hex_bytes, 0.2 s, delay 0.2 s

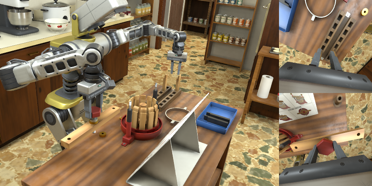R -128 485 832, 0 100 0, -50 0 -87, 48. L 253 580 1513, 0 100 -6, -97 1 25, 29. Base. Camera 764, 3 44 90, 100 -7 0

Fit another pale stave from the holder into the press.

800800800800800800A7B7898CF8FB7FE7E389CBCF800800800
